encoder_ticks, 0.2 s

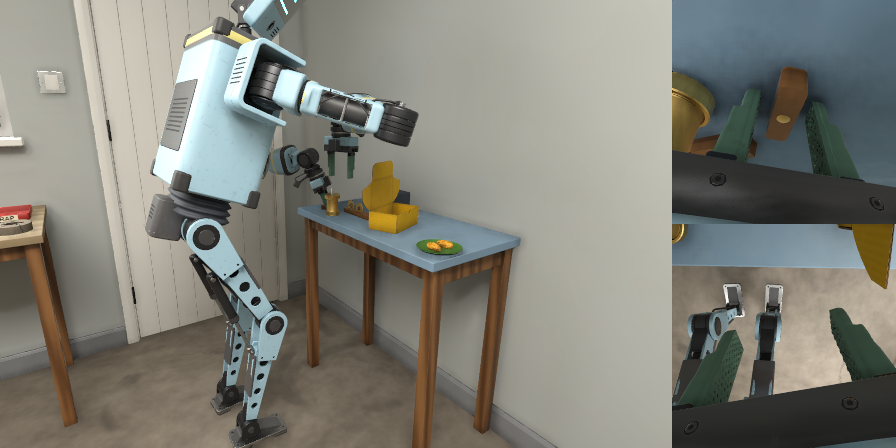R joints 88 44 -77 135 76 -99 74, 326 -160 935, 0 0 -100, 25 -97 0, 71. L joints 48 29 -59 110 30 -77 -158, 430 76 765, 31 -25 -92, 63 77 0, 38. Torso joints 458. Base. Camera -424 -1254 1140, 53 80 -28, 83 -55 0
3044,2550,1170,3587,2918,920,2890,71,2594,2373,1380,3294,2388,1175,254,38,458,0,0,2048

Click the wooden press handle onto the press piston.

3044,2550,1170,3586,2918,920,2889,71,2594,2374,1380,3295,2389,1175,254,0,458,0,0,2048
